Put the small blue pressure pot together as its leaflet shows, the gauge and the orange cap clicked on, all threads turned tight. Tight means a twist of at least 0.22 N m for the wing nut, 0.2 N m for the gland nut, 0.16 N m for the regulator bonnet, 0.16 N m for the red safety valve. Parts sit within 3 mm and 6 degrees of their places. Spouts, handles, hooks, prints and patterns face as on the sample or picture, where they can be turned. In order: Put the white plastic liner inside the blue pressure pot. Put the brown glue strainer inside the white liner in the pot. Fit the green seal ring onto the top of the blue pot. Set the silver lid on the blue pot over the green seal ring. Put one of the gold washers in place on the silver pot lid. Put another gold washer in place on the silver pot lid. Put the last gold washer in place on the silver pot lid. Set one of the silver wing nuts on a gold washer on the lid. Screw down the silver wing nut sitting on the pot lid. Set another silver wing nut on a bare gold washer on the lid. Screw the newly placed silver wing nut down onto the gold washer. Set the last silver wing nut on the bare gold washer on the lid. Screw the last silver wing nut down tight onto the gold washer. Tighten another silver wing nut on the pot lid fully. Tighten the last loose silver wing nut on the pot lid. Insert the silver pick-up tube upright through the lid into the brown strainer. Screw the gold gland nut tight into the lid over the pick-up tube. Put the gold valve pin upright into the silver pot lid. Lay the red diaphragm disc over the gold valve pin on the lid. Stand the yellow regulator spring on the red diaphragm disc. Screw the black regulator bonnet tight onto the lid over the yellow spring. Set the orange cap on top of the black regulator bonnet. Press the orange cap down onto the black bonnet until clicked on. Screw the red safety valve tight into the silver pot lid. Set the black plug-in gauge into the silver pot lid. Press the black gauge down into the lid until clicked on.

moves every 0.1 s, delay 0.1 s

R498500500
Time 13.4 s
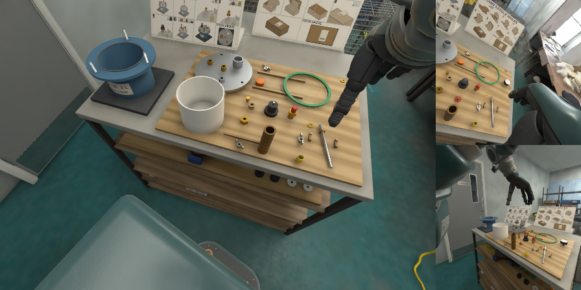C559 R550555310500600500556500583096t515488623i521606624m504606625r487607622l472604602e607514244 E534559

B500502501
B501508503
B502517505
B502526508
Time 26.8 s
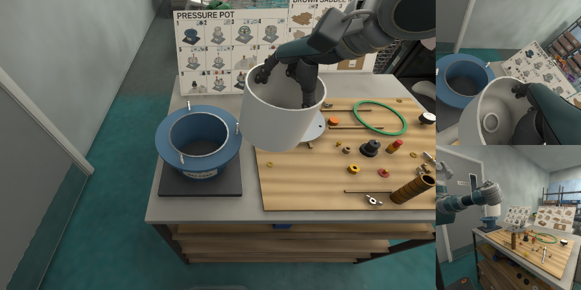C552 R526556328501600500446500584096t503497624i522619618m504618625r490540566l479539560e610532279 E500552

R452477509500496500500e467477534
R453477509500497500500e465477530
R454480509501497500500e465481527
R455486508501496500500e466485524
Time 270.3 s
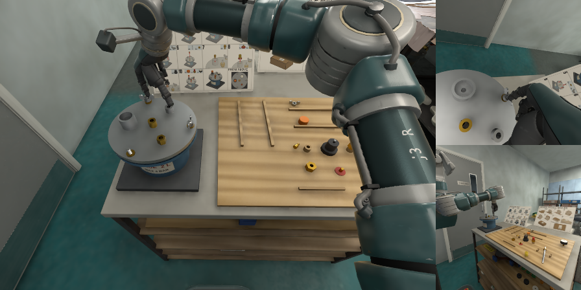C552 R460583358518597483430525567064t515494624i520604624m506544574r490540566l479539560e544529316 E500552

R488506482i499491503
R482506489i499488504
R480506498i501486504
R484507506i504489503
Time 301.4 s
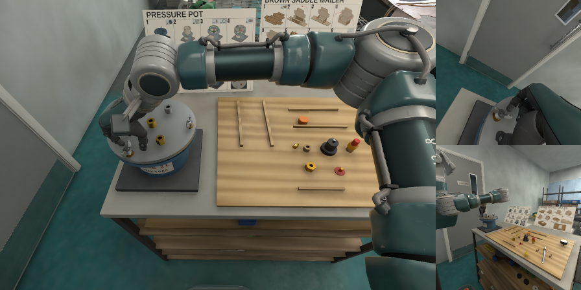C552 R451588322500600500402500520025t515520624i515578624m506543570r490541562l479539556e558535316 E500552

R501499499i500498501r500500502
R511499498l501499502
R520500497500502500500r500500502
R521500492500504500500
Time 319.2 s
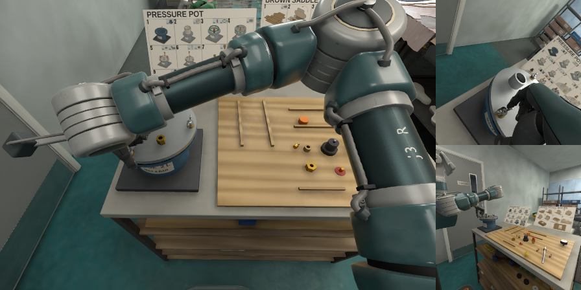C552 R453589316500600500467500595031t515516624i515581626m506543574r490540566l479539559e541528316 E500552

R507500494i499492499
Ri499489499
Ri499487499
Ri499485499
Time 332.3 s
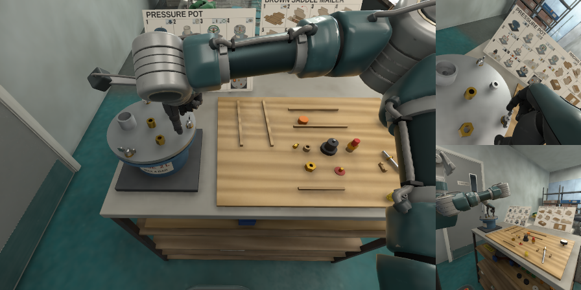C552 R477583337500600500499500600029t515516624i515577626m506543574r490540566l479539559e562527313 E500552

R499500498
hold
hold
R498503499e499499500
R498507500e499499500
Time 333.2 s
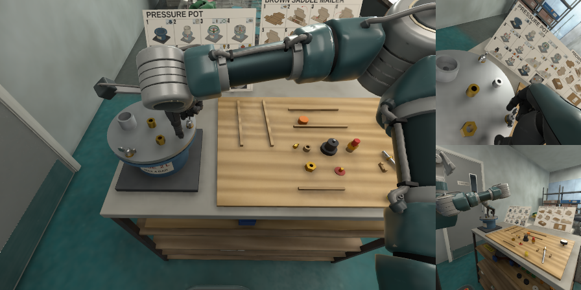C552 R478588338500600500499500600029t515516624i515577626m506543574r490540566l479539559e561528313 E500552

R512501502
R514500498
R513500493
R511500489i498500500
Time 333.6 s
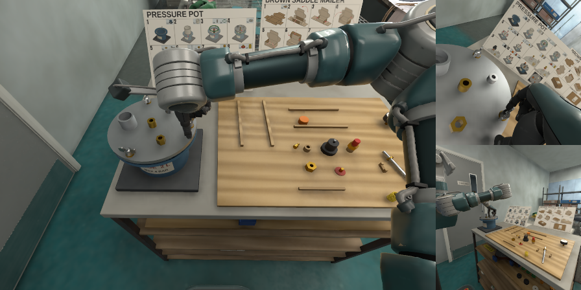C552 R483588338500600500498500600030t515516624i517578626m506543574r490540566l479539559e567529312 E500552

R509500488i498497499
R508500489
Ri497490499
R505500495i497486499
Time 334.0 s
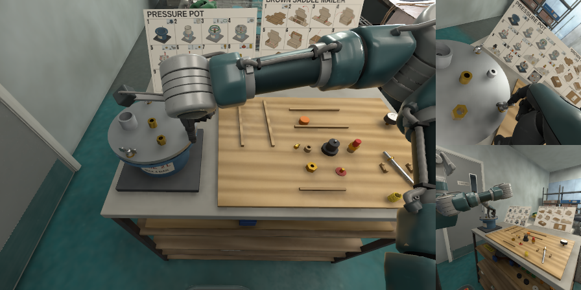C552 R485588334500600501498499600034t515516624i518588625m506543574r490540566l479539559e570529311 E500552

Ri497483499
Ri497481499
Ri497480498
Ri497478498
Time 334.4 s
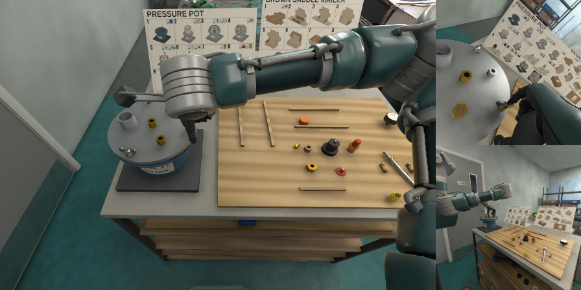C552 R485588334500600501497499600034t515516624i517587626m506543574r490540566l479539559e570529310 E500552

Ri498477497
Ri498476497
R505500494i498475497
R504500492i498474496
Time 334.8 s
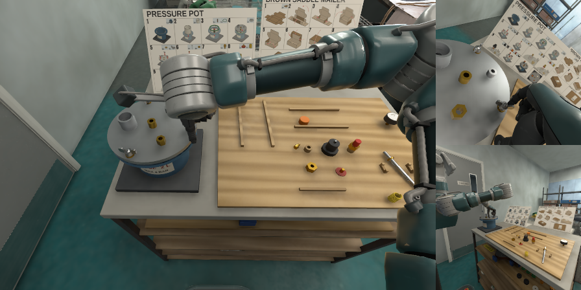C552 R485588334500600501498499600032t515516624i516584625m506543574r490540566l479539559e571529310 E500552

R504500492i499474496
R504500492i500473496
R504500492i502472495
Ri502471495
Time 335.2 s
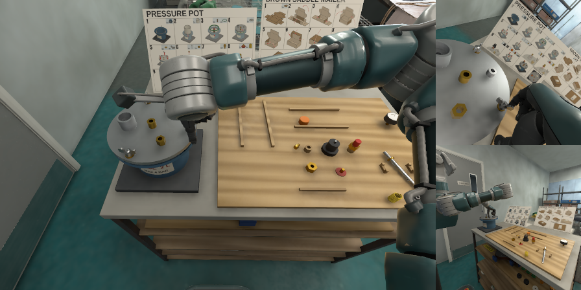C552 R485588333500600501498499600032t515516624i513583625m506543574r490540566l479539559e570529310 E500552

Ri503470495
hold
Ri504469494
hold
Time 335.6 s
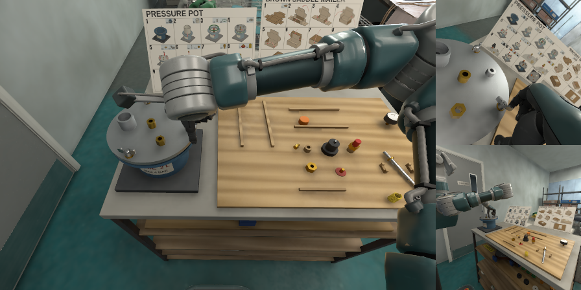C552 R485588333500600501498499600031t515516624i513581625m506543574r490540566l479539559e570529310 E500552

Ri504469493
Ri504469493
R500501490
R499501487i505469492
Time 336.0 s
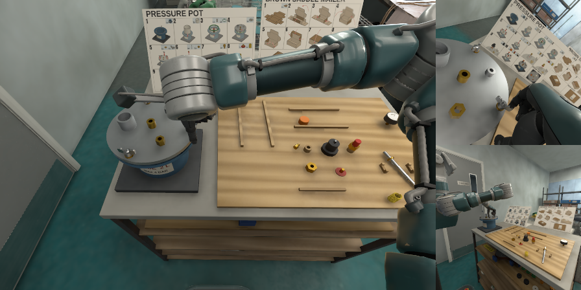C552 R486588333500600501499499600030t515516624i513580625m506543574r490540566l479539559e570529310 E500552

R498501486i505468492
R497501486
R496501487i504466491
hold
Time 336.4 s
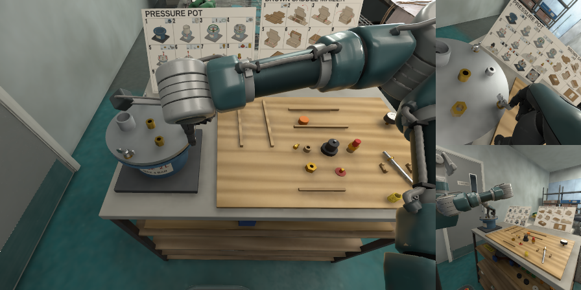C552 R485588332500600501500499600031t515516624i514582625m506543574r490540566l479539559e569528310 E500552

hold
hold
hold
hold
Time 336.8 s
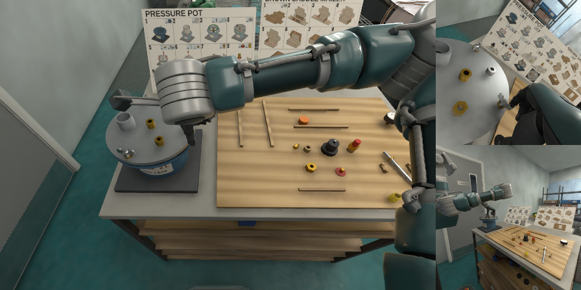C552 R485588332500600501500499600031t515516624i513582625m506543574r490540566l479539559e568528310 E500552

R495500488
R493500487
R493501487
R493500487499499500500
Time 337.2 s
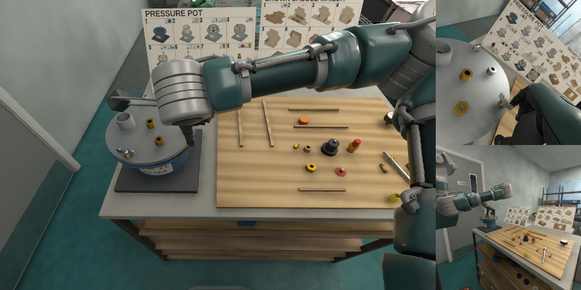C552 R484588331500600501500499600032t515516624i513584625m506543574r490540566l479539559e567528310 E500552

R493500488
R493500488i506463492
hold
hold
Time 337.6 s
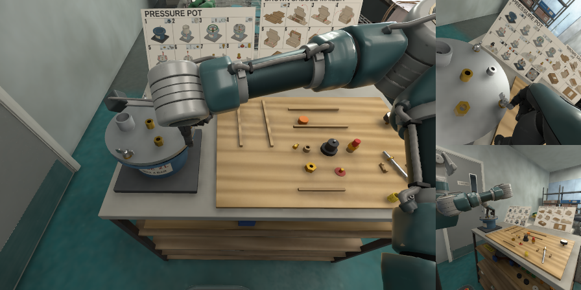C552 R484588331500600501501499600033t515516624i513585625m506543574r490540566l479539559e566528310 E500552

hold
hold
Ri507463492
hold
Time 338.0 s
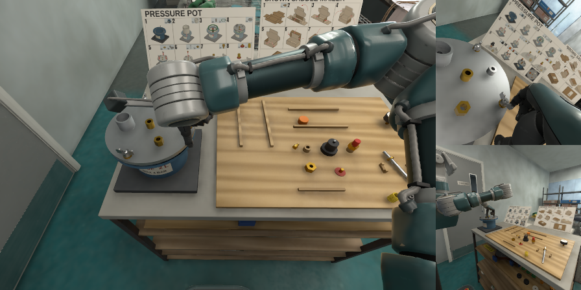C552 R483588331500600501502499600032t515516624i513584625m506543574r490540566l479539559e566528310 E500552

hold
hold
hold
hold
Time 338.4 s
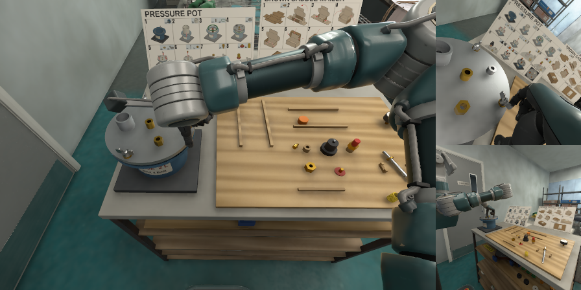C552 R484588331501600501502499600032t515516624i515584625m506543574r490540566l479539559e565528311 E500552

hold
hold
hold
hold
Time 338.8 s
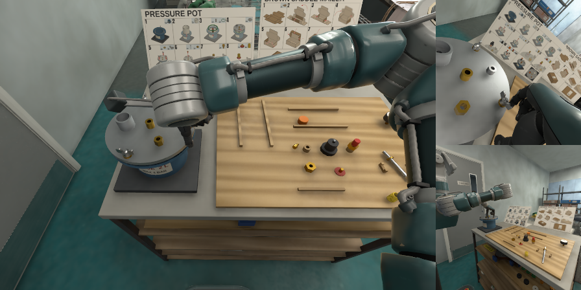C552 R484588331501600501502499600032t515516624i515583625m506543574r490540566l479539559e565528311 E500552

hold
hold
hold
hold
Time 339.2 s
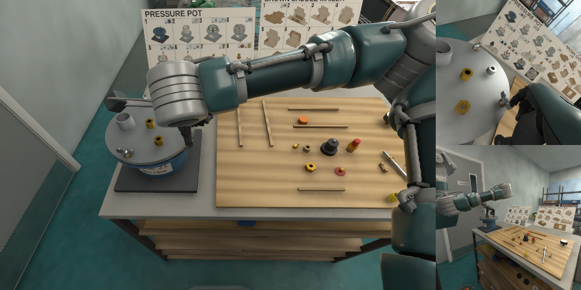C552 R484588331501600501502499600032t515516624i515582625m506543574r490540566l479539559e565528311 E500552

hold
hold
hold
hold
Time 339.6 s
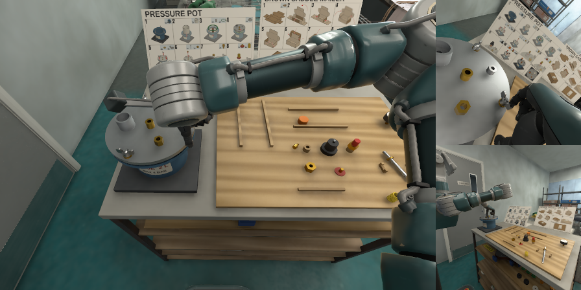C552 R484588331501600501502499600031t515516624i515582625m506543574r490540566l479539559e565528311 E500552

R495500497
R498498505e509502498
R501493509e511498496
R500487510499497501500
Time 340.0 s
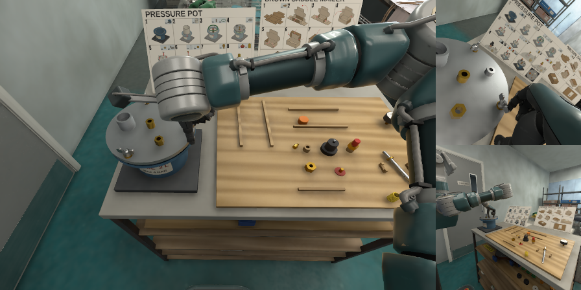C552 R485588334501600501501499600026t515516624i517571625m506543574r490540566l479539559e567528311 E500552

R493477509499496501500i501481493
R484471509498496500500i501489496
R470480517495494499500i498511504
R459493525492492499500i497523507
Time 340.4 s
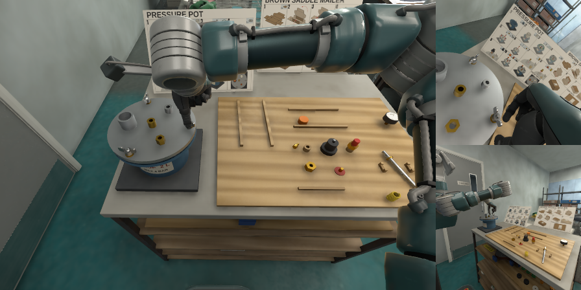C552 R479578341501600496495504600017t515516624i519553620m506543574r490540566l479539559e564525312 E500552

R455500528491491499500i497523505e458506511
R454499527491491499500i498514502e454506509
R454498526492491499500e450509507
R454499526492491499500i499502500e445511504
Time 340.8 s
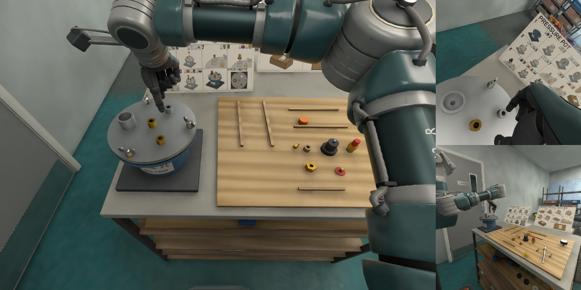C552 R460578352505598482482519597028t515516624i515576625m506543574r490540566l479539559e544528316 E500552

R459501523493492499500e448511500
R466504519494493499500i500501500e452511497
R480507511497496500500
R492510503
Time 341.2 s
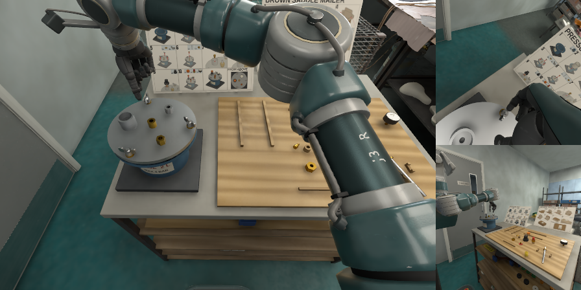C552 R446579360509596473473528592029t515516624i515577625m506543574r490540566l479539559e528531315 E500552

R500507500
hold
R501500499500500500500
hold
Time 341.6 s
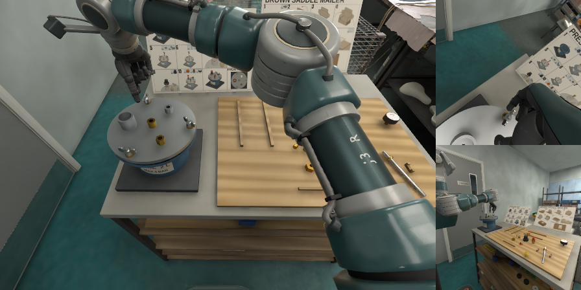C552 R445582361508596473472528592029t515516624i515577625m506543574r490540566l479539559e525533315 E500552

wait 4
R500499498
hold
hold
hold
R501503500
R501506500
R501509500
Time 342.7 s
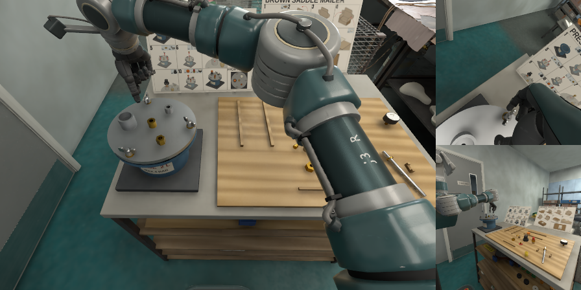C552 R446582361508596473472528592029t515516624i515577625m506543574r490540566l479539559e525534315 E500552

R501510499
R504508502
R508505505
R513502504
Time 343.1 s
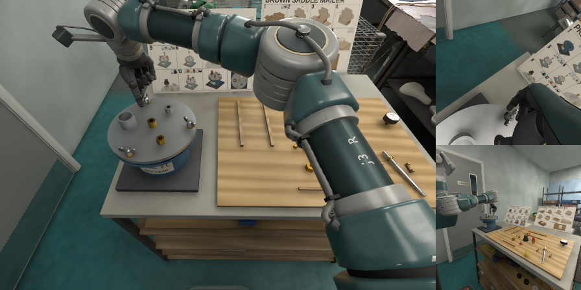C552 R447586361508596473472528592029t515516624i515577625m506543574r490540566l479539559e526536316 E500552

R516500499
R516499493
R512499489i499499500
R509500488
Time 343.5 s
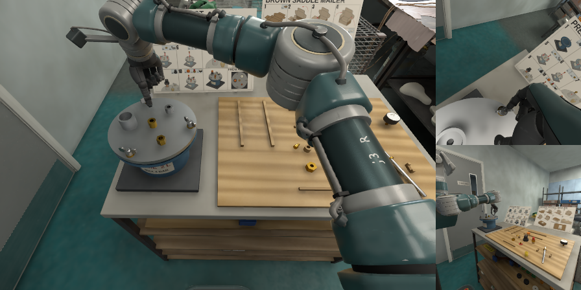C552 R452587361508596473472528592030t515516624i516580625m506543574r490540566l479539559e533536317 E500552

R508500489i499493500
Ri499489500
R505501495499501499500i499485500
Ri499482499
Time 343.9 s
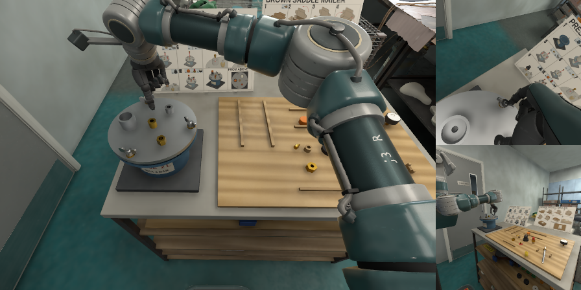C552 R454586358507596474472527592035t515516624i516588625m506543574r490540566l479539559e537536317 E500552

Ri499480499
Ri499478499
Ri499477498
Ri500476498
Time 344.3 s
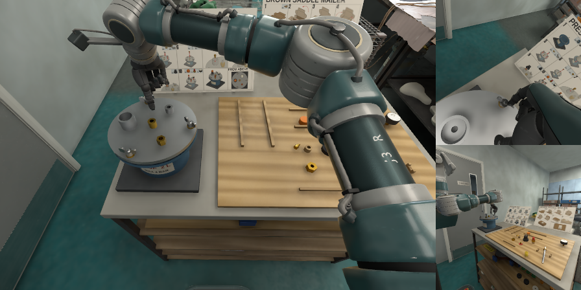C552 R454586358507596474472527592034t515516624i515587625m506543574r490540566l479539559e537536317 E500552

Ri500475497
Ri501474497
Ri502473496
Ri502473496
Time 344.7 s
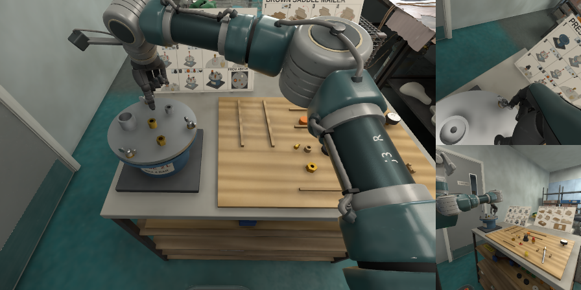C552 R454586358507596474472527592032t515516624i514583625m506543574r490540566l479539559e537536316 E500552

Ri503473495
Ri503473495
Ri503472495
hold
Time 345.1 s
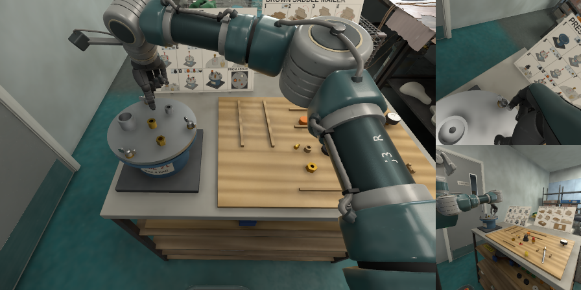C552 R455587358508596474472527592031t515516624i514581625m506543574r490540566l479539559e537536316 E500552

R500499497i503472495
R496498503i504472494
R494492506
R493483506e483493497
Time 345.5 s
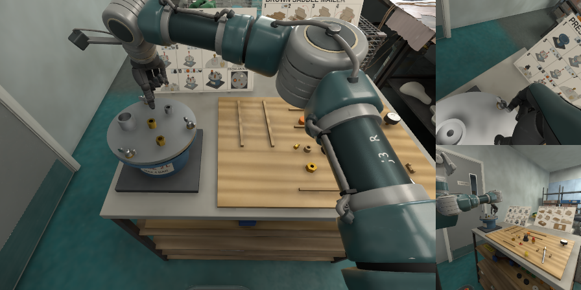C552 R454587360508596474473528592027t515516624i514574625m506543574r490540566l479539559e535536316 E500552

R494480502i503484496e486490497
R497483499i501500500
R499493499500501500500i498518505
R500504500i498521505
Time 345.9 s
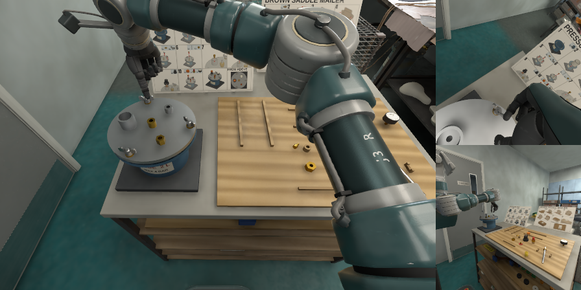C552 R452579363508596473473528592019t515516624i517558622m506543574r490540566l479539559e530532316 E500552

R500508499i498515502
Ri499507500
hold
hold
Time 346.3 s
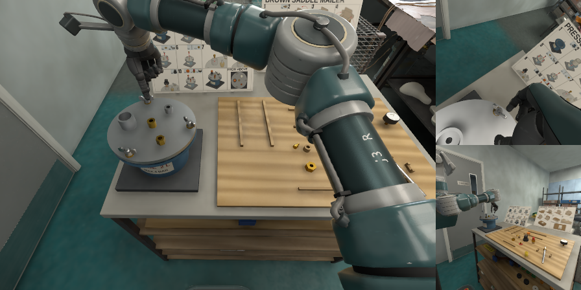C552 R451581362508596473474528592028t515516624i515576625m506543574r490540566l479539559e530533316 E500552

hold
R501504500
R502508500
R502510499
R501510498
